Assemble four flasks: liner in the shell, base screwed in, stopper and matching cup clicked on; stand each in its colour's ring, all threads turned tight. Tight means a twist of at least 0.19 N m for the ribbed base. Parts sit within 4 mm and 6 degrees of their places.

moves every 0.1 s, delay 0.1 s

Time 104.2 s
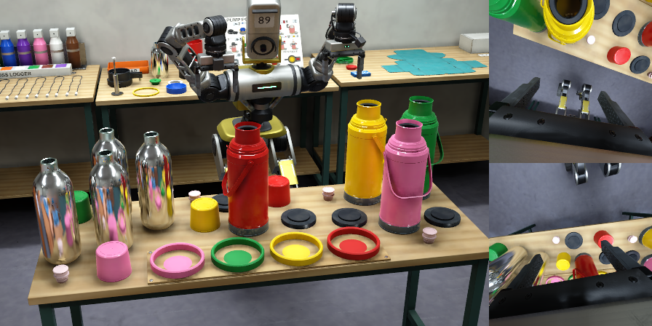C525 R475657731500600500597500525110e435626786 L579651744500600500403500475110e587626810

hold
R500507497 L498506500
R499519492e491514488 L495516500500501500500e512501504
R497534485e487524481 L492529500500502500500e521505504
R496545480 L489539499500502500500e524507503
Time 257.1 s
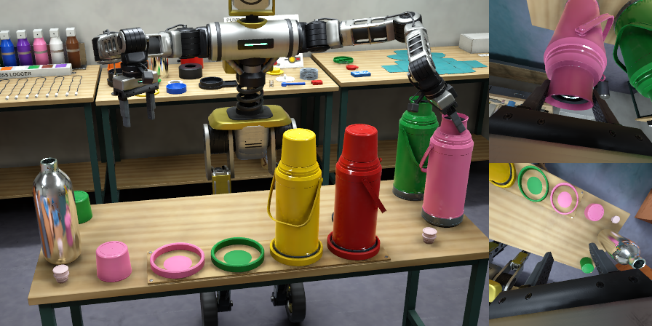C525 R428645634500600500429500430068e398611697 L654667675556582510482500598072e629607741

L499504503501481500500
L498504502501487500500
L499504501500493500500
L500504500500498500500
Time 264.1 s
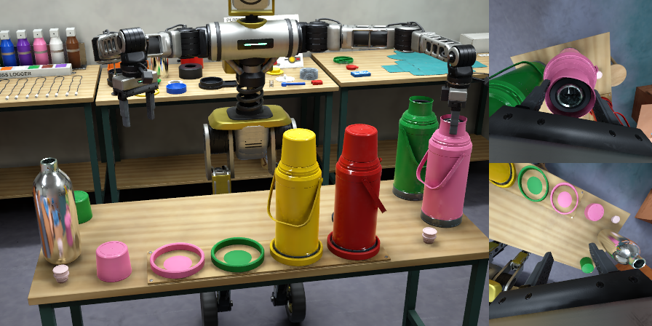C525 R428645634500600500429500430068e398611697 L652669675500600499462500407075e631617745

L500507500501550500500
L500506501501547500500
L500506502501531499500
L501506502501513499500
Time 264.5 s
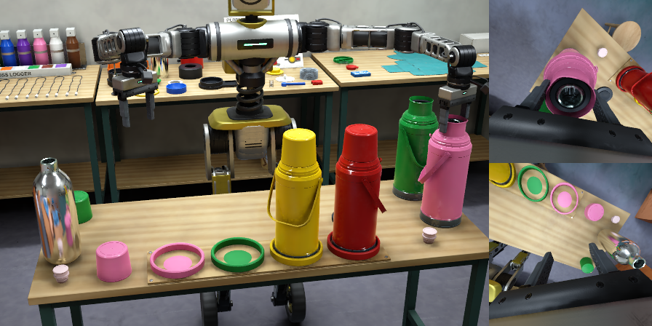C525 R428645634500600500429500430068e398611697 L652669675500600499413499451075e631617744

hold
hold
L501497501
L499488500501497499500
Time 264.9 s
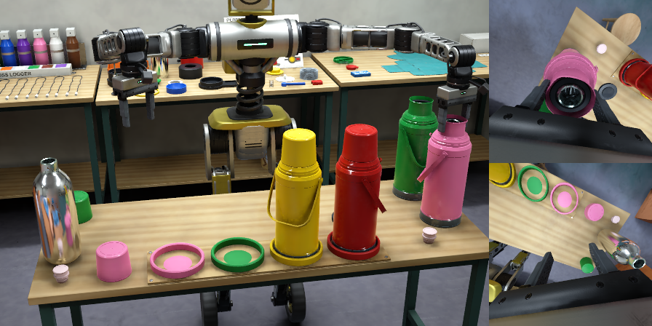C525 R428645634500600500429500430068e398611697 L652669675500600499410499456075e631617745

L496481498501491499500
L490479496500485500500
L488482496499476500500
L487483496499468500500
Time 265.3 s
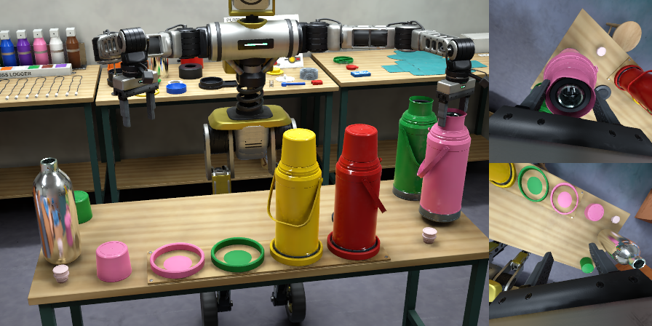C525 R428645634500600500429500430068e398611697 L649663675500600501419501442075e631616744

L483485497499462500500
L478487498500457500500
L476490498500454500500e500497501
L476492499500453500500e500496502
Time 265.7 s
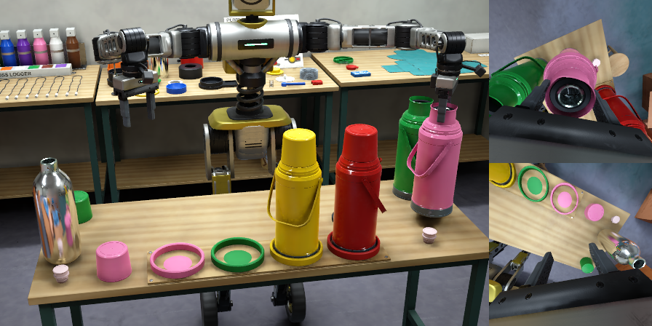C525 R428645634500600500429500430068e398611697 L642658673500600501465501406075e631615744

L475494499499453500500e500496502
L475495500499453501500
L475494499500453500500
L475495500500453500500
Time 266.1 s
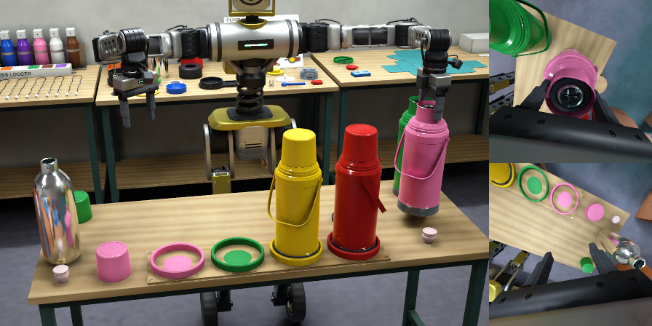C525 R428645634500600500429500430068e398611697 L631657673500600500533500406075e631614744

L474497500500453500500
L474498500500453501500
L474498500500453501500
L474498500500452500500e499497498
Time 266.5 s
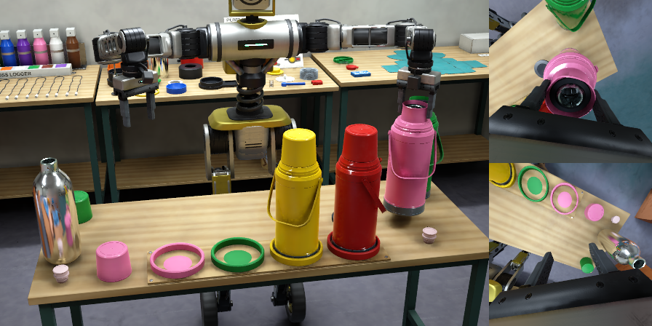C525 R428645634500600500429500430068e398611697 L621656673500600500586501449075e631614743

L474499500500453500500e498495495
L474499501500453500500
L475499501500453500500
L475499501500453500500
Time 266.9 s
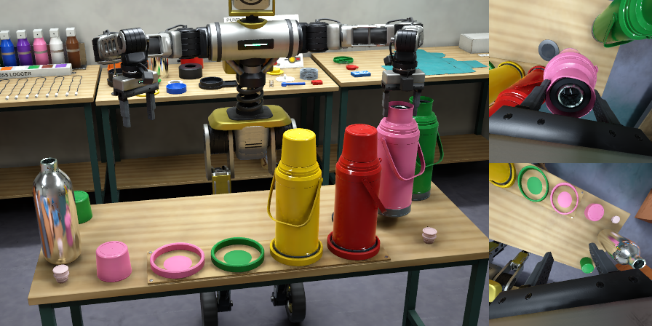C525 R428645634500600500429500430068e398611697 L610657673500600500599500516075e630613742

L474500502500453500500
L474500503501453500500
L475500503500453500500
L475501504500453500500e497495494
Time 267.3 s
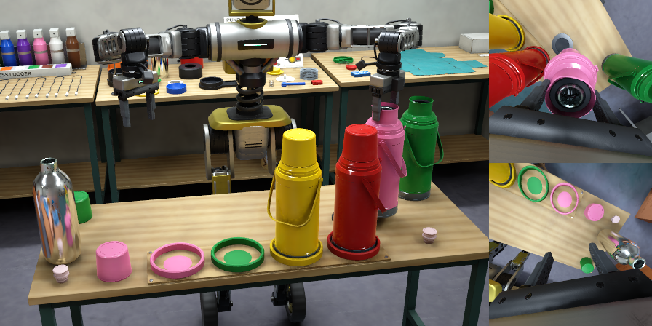C525 R428645634500600500429500430068e398611697 L599658674500600501566500575075e629613739

L475501504500453500500
L476500505501453500500
L476501503500455500500
L478501502500458501500
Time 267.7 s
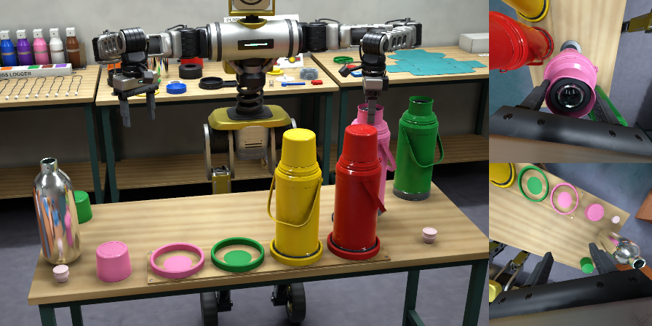C525 R428645634500600500429500430068e398611697 L588659675500600501503499600075e628612736

L482501500500464501500
L485500500501471500500
L489499499500481499500
L492500499500489500500
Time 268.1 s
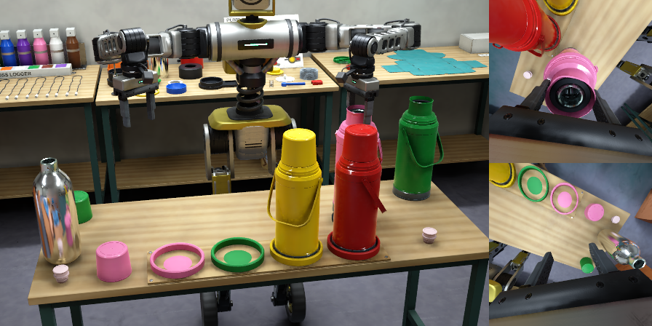C525 R428645634500600500429500430068e398611697 L581661675499600501455499589075e626612732

L497504500500495500500
L499509501
L500510501e500501500
L500509500
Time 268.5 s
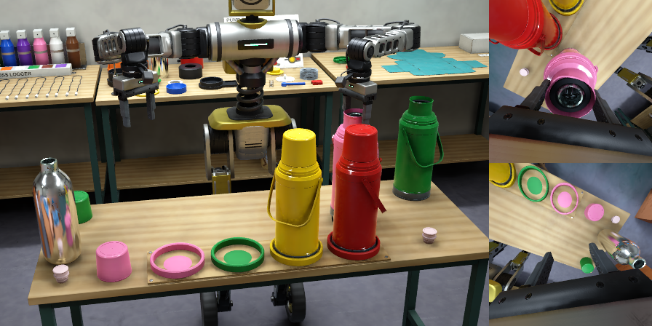C525 R428645634500600500429500430068e398611697 L580664675499600500449499586075e625613731

L500509500
L500512500
hold
hold
L500513500500503500500
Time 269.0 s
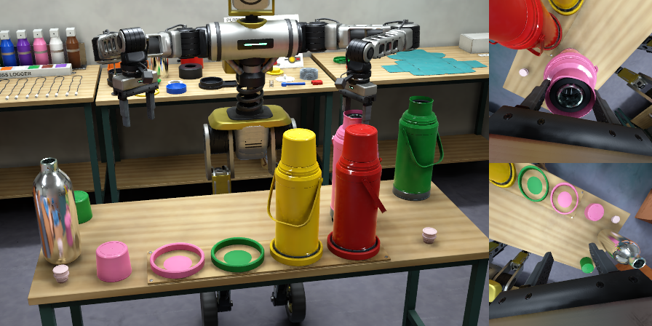C525 R428645634500600500429500430068e398611697 L579664675499600501449499586075e625612731

L500515500500519500500
L500517501500537500500
L501518501499547500500
L501518500499549500500
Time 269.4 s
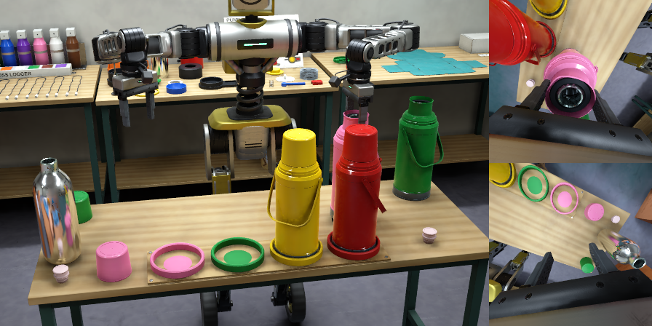C525 R428645635500600500429500430068e398611697 L579664675499600501482499598075e625613730

L501518500499540500500
L501518499499528501500
L500519500499520501500
L500519500499517501500
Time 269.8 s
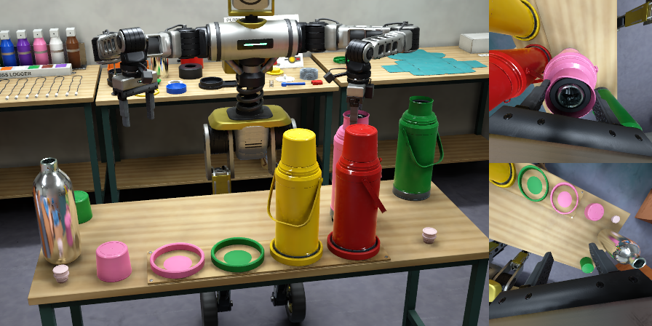C525 R427645635500600500429500430068e398611697 L579664675500600501533499594075e625614730

L500519500499516501500
L500518500500516502500
L500519500500517502500
L500519500500517502500
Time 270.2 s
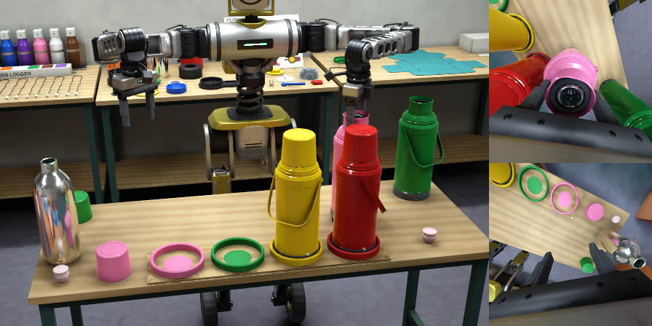C525 R427645635500600500429500430068e398611697 L580664675501600501554499584075e625614730

L500519500500517502500
L500518500500517502500
L500519501500516502500
L500519501500516502500
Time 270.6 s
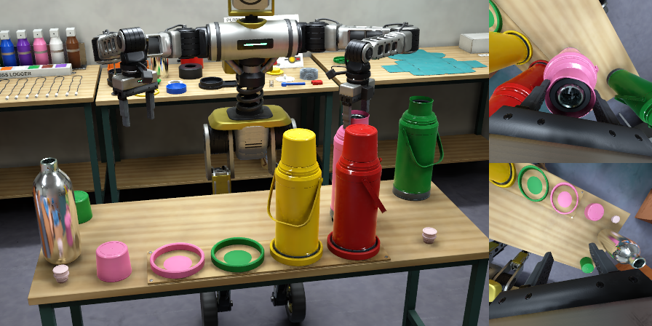C525 R427645635500600500429500430068e398611697 L580664675501600501572499569075e625614730

L500519501500517502500
L500519501500523502500
L500519501501535502500
L500519501502544502500
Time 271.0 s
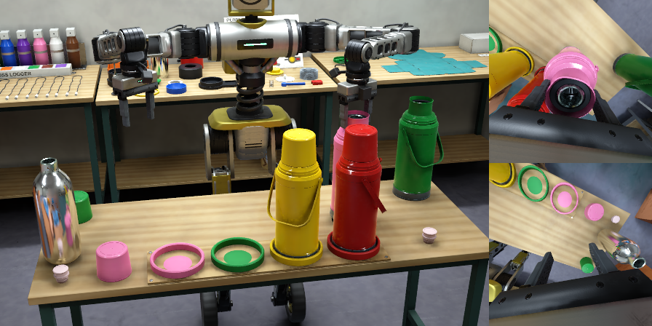C525 R427645635500600500429500430068e398611697 L580664675502600499589499545075e625615730

L500520502502548502500
L500520502502549502500
L499520503502549501500
L499520503503549501500
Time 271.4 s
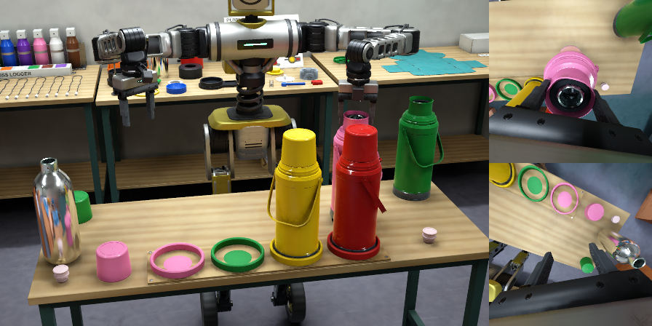C525 R428645635500600500429500430068e398611697 L580665674500600498597500477075e626616731

L500520503503549500500
L500520503502549500500
L501520503502549499500
L501520502502549499500
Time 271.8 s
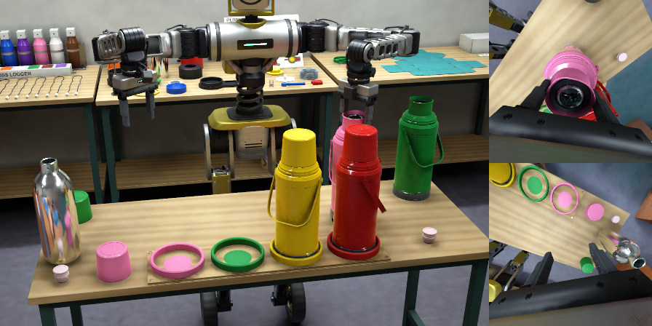C525 R428645635500600500429500430068e398611697 L579665675498600499559500420075e626617731

L501520502501549499500
L500520502501548499500
L500519502501545499500
L500520501501533499500
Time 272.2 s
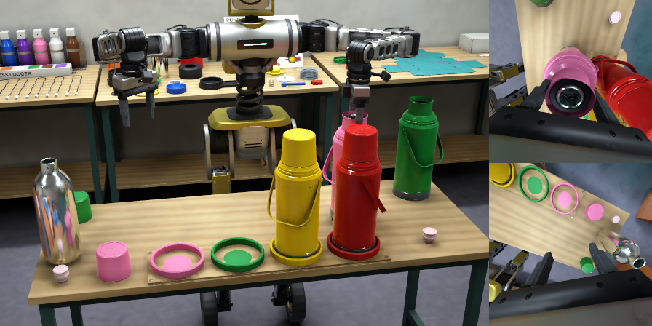C525 R428645635500600500429500430068e398611697 L579665675499600499494499400075e626618731

L500520501501523500500
L500520502502518500500
L500520503502517500500
L500520504503517500500
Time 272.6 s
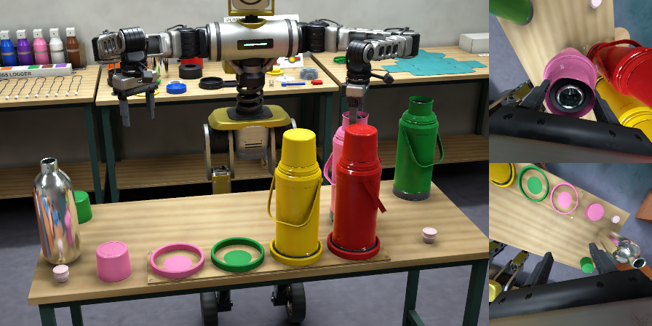C525 R428645635500600500429500430068e398611697 L579665674499600498462498407075e626618730

L501520504503517499500
L501499499500499500500
hold
L500499498501496500500
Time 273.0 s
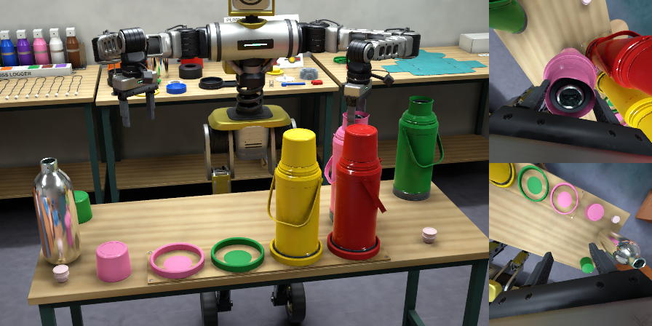C525 R428645634500600500429500430068e398611697 L580665674499600497455497411075e626619731

hold
hold
L496490503502499500500
L489482504503496500500
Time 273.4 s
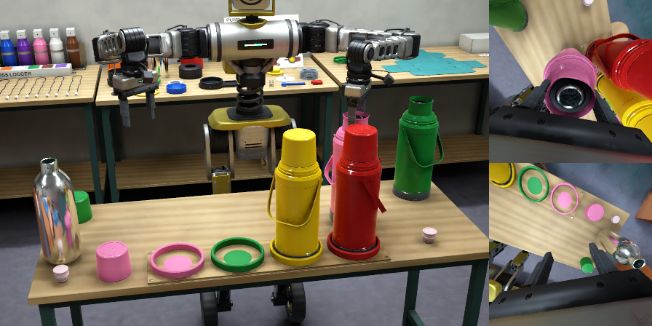C525 R428645634500600500429500430068e398611697 L580665674499600498456497410075e626619731

L475481504502485500500
L463487505500474500500
L453494504499467500500
L448498502499463500500
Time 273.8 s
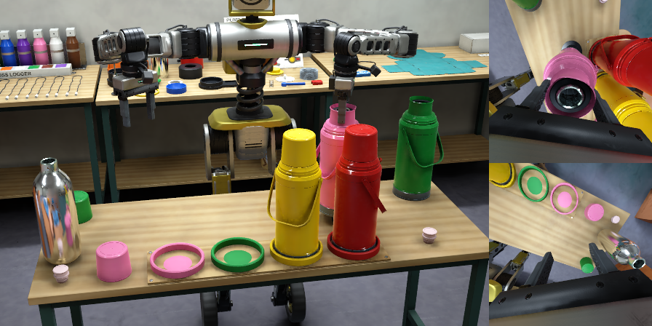C525 R428645634500600500429500430068e398611697 L568659676500600501481501402075e622616725

L445500500500462500500e471494467
L446501499500462500500e467494467
L448505498500461500500e466495470
L452510499500462499500
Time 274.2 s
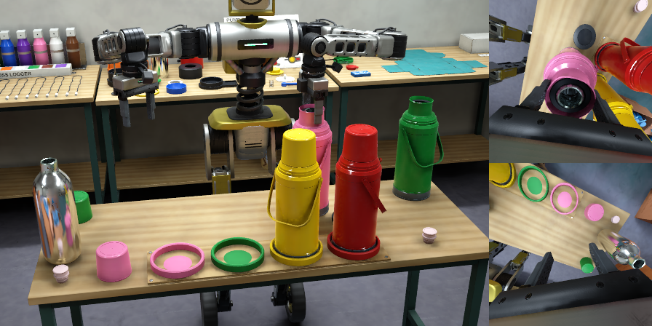C525 R428645634500600500429500430068e398611697 L545660676500600500536500407075e610614711

L464515499500468499500
L477518499500476500500
L490516500500487500500
L496510501500495500500
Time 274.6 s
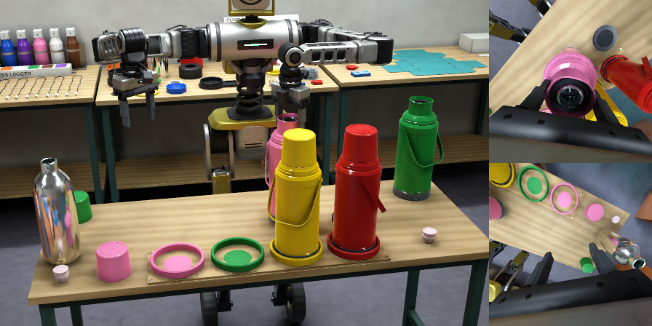C525 R428645634500600500429500430068e398611697 L531667675501600500571500430075e598615702

L499504500
L500503500500500500522
hold
hold
